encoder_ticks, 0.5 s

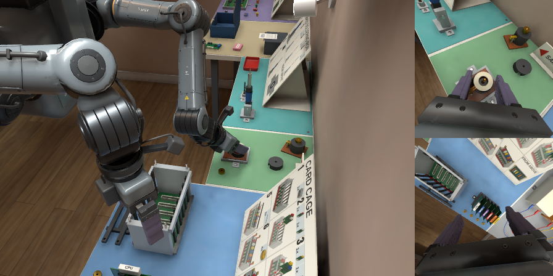R joints -14 131 19 114 -70 34 -96, 415 -402 330, 4 0 -100, 76 -65 3, 94. L joints 97 -10 -136 86 -80 -15 58, 523 121 48, 46 53 -71, 75 -66 0, 51. Torso joints 579. Base. Camera 625 -726 825, -18 73 -66, 98 21 -3
1889,3536,2265,3351,1254,2437,957,94,3154,1933,496,3030,1140,1876,2706,51,579,0,0,2048

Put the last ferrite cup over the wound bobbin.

1889,3536,2265,3351,1254,2437,957,94,3214,1976,495,3127,1198,1803,2620,51,579,0,0,2048
